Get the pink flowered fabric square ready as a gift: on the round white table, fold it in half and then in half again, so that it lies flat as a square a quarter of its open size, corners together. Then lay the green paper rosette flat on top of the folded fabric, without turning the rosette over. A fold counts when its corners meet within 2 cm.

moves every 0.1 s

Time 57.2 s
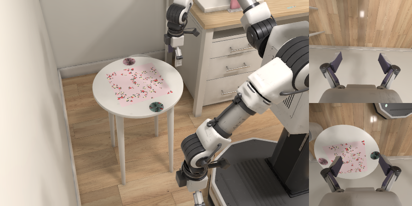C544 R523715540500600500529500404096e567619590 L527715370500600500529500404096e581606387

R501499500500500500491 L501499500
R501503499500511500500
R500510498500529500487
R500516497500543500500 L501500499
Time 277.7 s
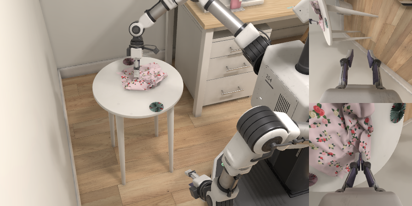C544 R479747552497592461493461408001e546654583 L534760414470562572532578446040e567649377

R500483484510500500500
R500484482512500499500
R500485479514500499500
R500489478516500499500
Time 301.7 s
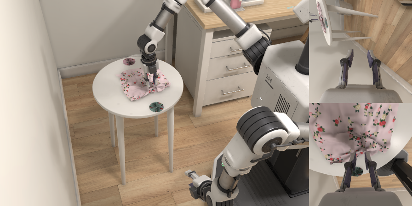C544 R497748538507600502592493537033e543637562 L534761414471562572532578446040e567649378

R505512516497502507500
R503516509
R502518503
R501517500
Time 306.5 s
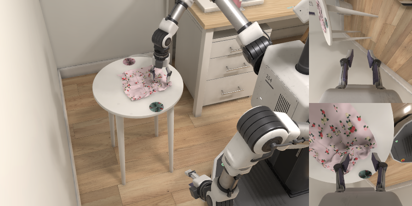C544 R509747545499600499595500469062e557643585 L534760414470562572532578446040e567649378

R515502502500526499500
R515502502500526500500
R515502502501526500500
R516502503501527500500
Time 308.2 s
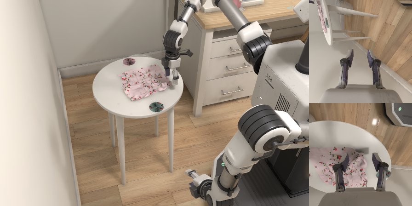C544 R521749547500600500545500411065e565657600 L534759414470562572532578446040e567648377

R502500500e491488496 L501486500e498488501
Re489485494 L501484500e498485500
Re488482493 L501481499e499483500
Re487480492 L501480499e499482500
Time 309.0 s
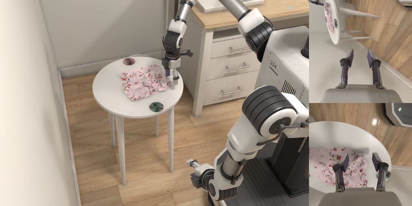C544 R521749547500600500545500411065e556643595 L534743414470562572532578446040e567633378

R501498500e483479487 L501478499e499480500
Re484481487 L501479500e499481500
Re485483488 L501481500e499483501
R501498500e486486488 L501483500e499486501
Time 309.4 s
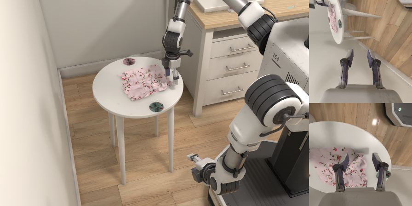C544 R521749547500600500545500411065e550636590 L534736414470562572532578446040e567625378

Re489489490 L501487499e499489500
L501489499e499492500
R501498500 L501493500
hold
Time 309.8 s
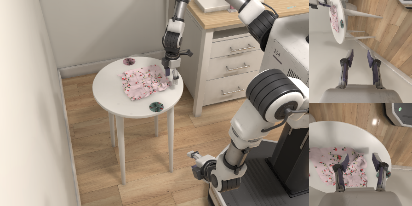C544 R521749547500600500545500411065e547633588 L534732414470562572532578446040e567621377

hold
hold
R501499500500501500492 L501499499
R499502500500506500500
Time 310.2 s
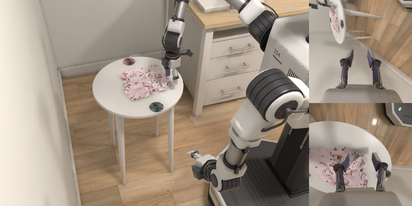C544 R521749547500600500544500410057e547633588 L534732414470562572532578446040e567621378

R498505501500512500491
R498510501500512500500
R499513501500508501500
R500514500501504501500
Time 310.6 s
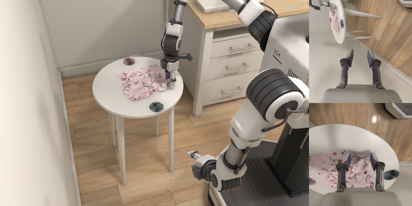C544 R520753547500600500532500405054e544634585 L534732414470562572532578446040e567621378

R501511499500502500490
R501505499500500500500
R501500500
hold
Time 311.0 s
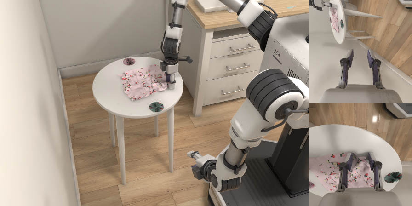C544 R520756547500600500531500405044e541635582 L534732414470562572532578446040e567621378

hold
hold
R501498500500500500490
hold
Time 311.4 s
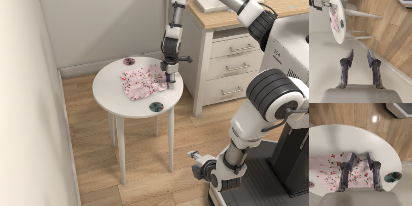C544 R520756547500600500531500405040e541635583 L534732414470562572532578446040e567621378

hold
hold
R501499500500500500490
hold
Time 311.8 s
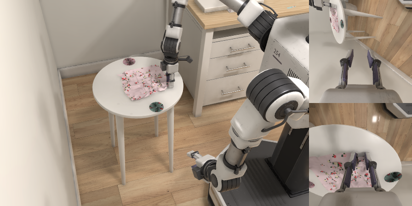C544 R520756547500600500531500405024e541635583 L534732414470562572532578446040e567621378

hold
hold
R501498499
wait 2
R502499500
hold
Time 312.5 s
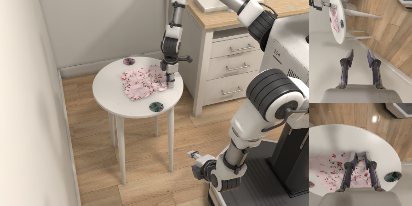C544 R520756547500600500531500405024e541634583 L534732414470562572532578446040e567621378

hold
hold
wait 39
R501499500500500500490
hold
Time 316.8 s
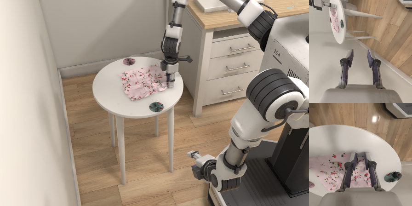C544 R520756547500600500531500405023e541635583 L534732414470562572532578446040e567621378

hold
hold
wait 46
R501499499500500501493
hold
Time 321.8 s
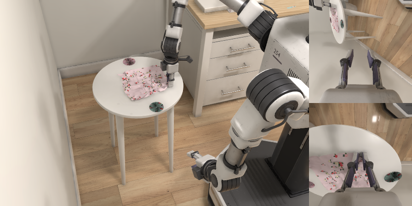C544 R520756547500600500531500405011e541635583 L534732414470562572532578446040e567621378

hold
hold
R501499500
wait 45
R501499500501500500495
hold
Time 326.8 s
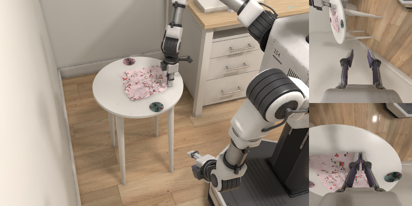C544 R520756547500600500531500405004e541635583 L534732414470562572532578446040e567621378

hold
hold
hold
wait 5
R502492499506500502500
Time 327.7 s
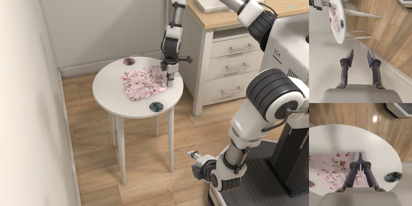C544 R520756547500600500531500405002e541634583 L534732414470562572532578446040e567621378

R502485499512500504500
R501481498516500505500
R501482499518500505500
R501483501519500506500
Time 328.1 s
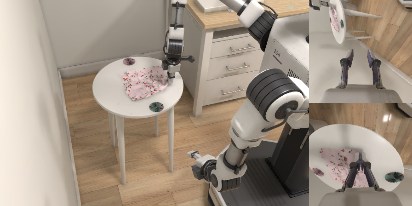C544 R520750547494598519530520407002e536626570 L534732414470562572532578446040e567621378

R501483503518500507500
R500482505518500507500
R500481507518500506500
R499481509516500505500
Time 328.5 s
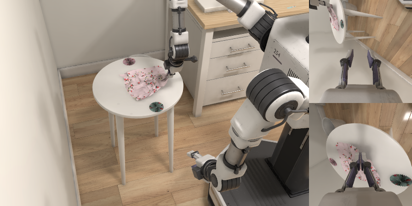C544 R519743549485589542528545415002e530620551 L534732414470562572532578446040e567621378

R498484509513500504500
R499490507508500502500
hold
hold
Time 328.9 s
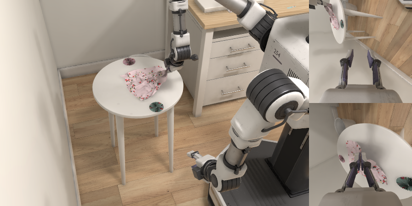C544 R519739552483583553526556421002e530619546 L534732414470562572532578446040e567621378

hold
hold
R500499500499500500500
R501499500494499498500
R501499500487498495500
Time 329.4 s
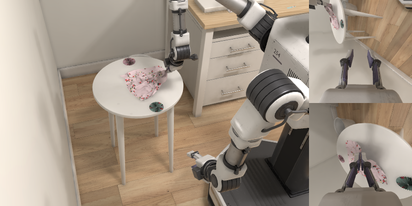C544 R519739551483584552526555421002e531618549 L534732414470562572532578446040e567621378

R501500500483497493500
R501501499482497493500
R501501499482496493500
R501501498482496493500
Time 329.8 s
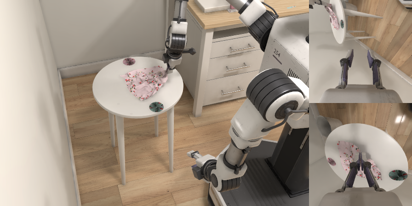C544 R519740551490595528535530411002e542621574 L534732414470562572531578446040e567621378

R501501499482496493500
R501501499482496493500
R501501499482496493500
R501502499483495494500
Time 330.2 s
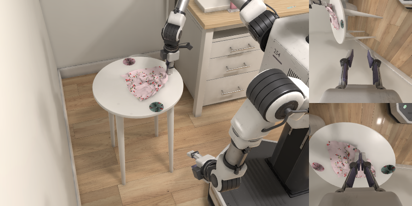C544 R519740551499600503541504409002e555633595 L534732414470562572531578446040e567621377

R501502498483495493500
R501502498483495492500
R501502498483495491500
R501502498483495491500
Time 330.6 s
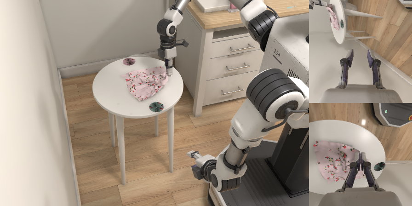C544 R519742550510597480546478414002e562644604 L534732414470562572532578446040e567621377

R501502498483496491500
R501502498484496490500
R501503498484495490500
R500502498485495491500
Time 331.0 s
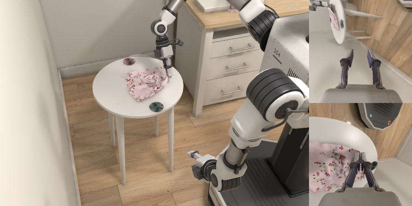C544 R518743550523590462546456423002e557643600 L534732414470562572532578446040e567621377

R500501498490497494500
hold
R502498499499500500500
hold
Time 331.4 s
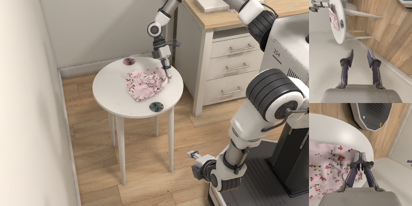C544 R518744549530583453545444430002e552642597 L534732414470562572532578446040e567621377

hold
hold
R502502499495497495500
R501504498489494491500
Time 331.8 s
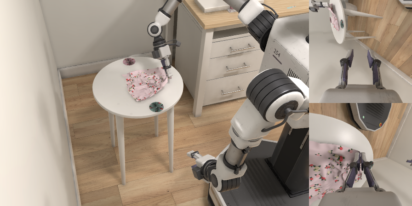C544 R518744549532581452545442432002e551642596 L535732414470562572531578446040e567621377

R499506497485493489500
R499507497485493490500
R500509497486495491500
R501511497487496491500
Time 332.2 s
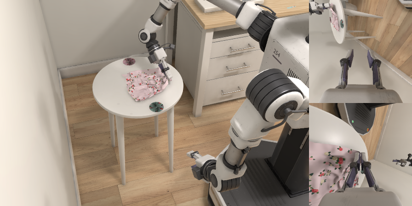C544 R518747548548565441540424449002e537647583 L534732414470563572532578446040e567621378

R502511497490497492500
R502510497493498494500
R501506498496499497500
hold
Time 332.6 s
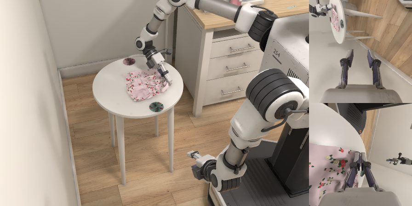C544 R518752547555554436535416459002e529656575 L534732414470563572532578446040e567621377

R501499499
R502498499500500500500
hold
R501499500
hold
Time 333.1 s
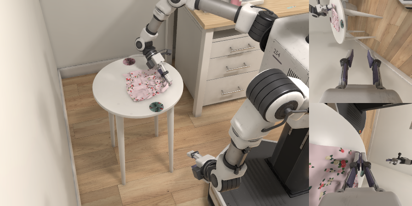C544 R518752547555553436535415460002e529656574 L534732414470562572532578446040e567621377

hold
hold
R501498499500500500510
R501497499500500500518
R501496500
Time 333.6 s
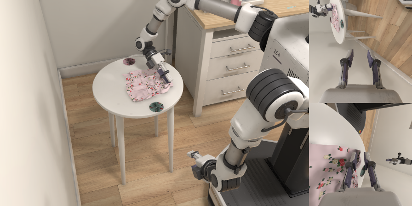C544 R518752547556553436534415460020e529656574 L534732414470562572532578446040e567621377

R501496501
R498494503
R496493507
R493491510
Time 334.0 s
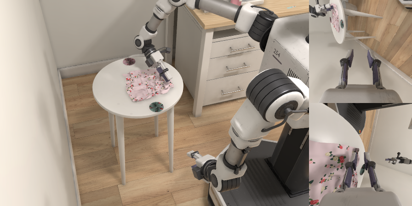C544 R517750549555553436534415460020e530655575 L534732414470562572532578446040e567621377

R492489510501500501504
R492486507503500502500
R495483504506500504510
R499485501511501507500
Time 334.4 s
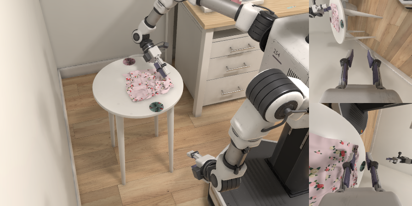C544 R513745552553558439537419455030e532651578 L534732414471562572532578446040e567621377

R501488498514501510506
R502491496516502512500
R502492496516502512507
R502493496516502512500
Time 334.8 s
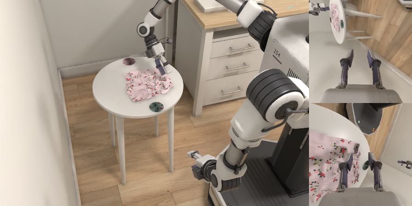C544 R514741551541578452547437438043e541641586 L534732414471562572532578446040e567621377

R502494496516502511506
R502496496516502512500
R502498496516502512506
R502500496516503512500
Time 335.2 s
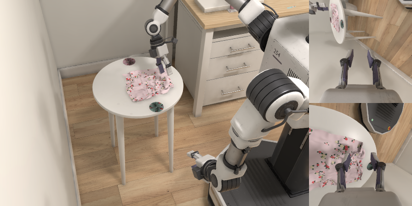C544 R514741549528590468553457427056e549635591 L534732414471562572532578446040e567621377

R502501497515503512507
R502502497515503513500
R502504497515502513506
R502505496516503513500
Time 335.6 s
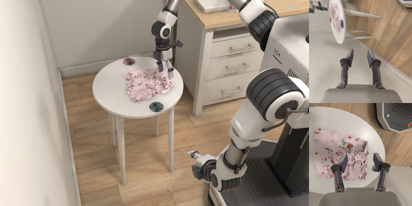C544 R514742548511598486555482419070e550632591 L534732414471562572532578446040e567621377

R502506496515503512500
R502504497509502508500
hold
R501499500
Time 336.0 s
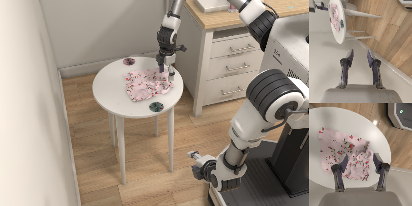C544 R515744547500600500554500416070e547628585 L534732414470562572532578446040e567621378

hold
hold
hold
R504495491505505503480
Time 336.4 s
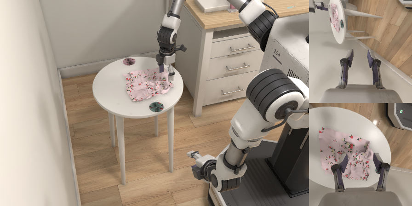C544 R514744547500600500554500416069e547628585 L534732414470562572532578446040e567621378

R506491482509509505466
R508491474511512506500
R509494473511512506481
R509499473510512505500
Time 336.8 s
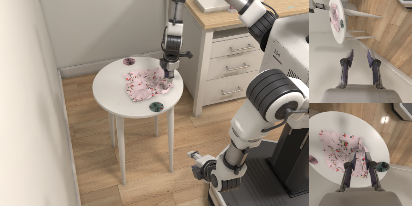C544 R517741537493598516540517410024e537617562 L534732413470562572532578446040e567621378

R509503474510511505492
R509506474510510504500
R510509475510509504497
R509511477509508503500
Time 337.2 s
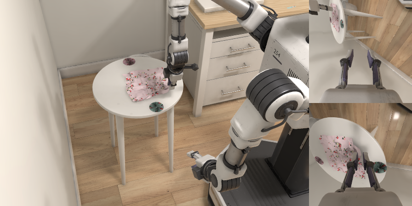C544 R520744527491595531526532409014e530614525 L534732414470563572532578446040e567621378

R508513480507507502500
R505509487504505501500
hold
hold
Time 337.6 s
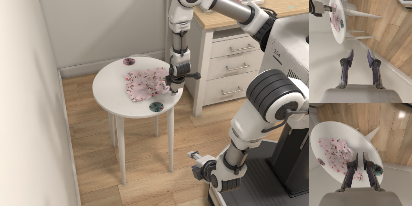C544 R522747522491593537521538410014e529618506 L534732413470562572532578446040e567621378

hold
hold
R501495510495498499505
R501491520490497498510
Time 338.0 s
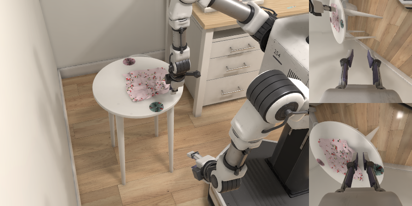C544 R522746525492594533522534409018e529617510 L534732413470562573532578446040e567621378

R501492528487497497500
R501496528487497496500
R499499527488497496500
R499502526489497497503
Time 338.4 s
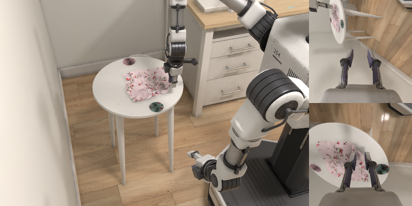C544 R521745535496599515527515405026e532617551 L534732414470562572531578446040e567621377

R499506526490498497500
R499510524491498497500
R499514521492498498500
R500517516494499498500
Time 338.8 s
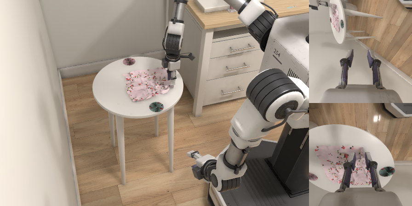C544 R521750545499600501530501405027e542629581 L534732414470562572531578446040e567621377

R500518509
R500517503
R500515500
R501512500
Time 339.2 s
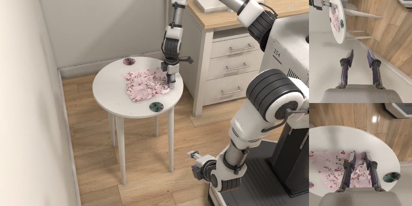C544 R520756546500600500530500405027e540634581 L534732414470562572532578446040e567621377

R502506500
R502503500500500500507
R501503502
R500503503500500500511
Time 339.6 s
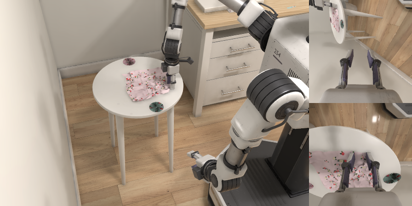C544 R521757546500600500531500405037e539634581 L534732414470562572532578446040e567621378

R500503504
R500503504500500500506
R500503504
R500503503500500500505
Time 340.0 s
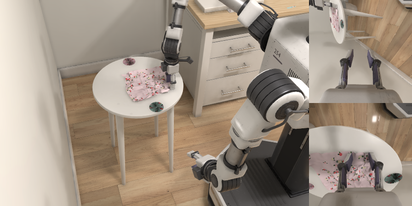C544 R520757547500600499531500405051e541635583 L535732414470562572532578446040e567621378

R500503504
R500503504501500500506
R500503504
R500503504501500500506
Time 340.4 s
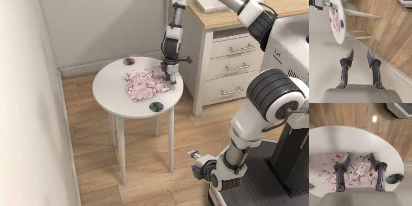C544 R520758549500600500531500405064e541636584 L534732414470562572532578446040e567621378

R500503504
R500503504500500500505
R500503504
R500503504501500500506
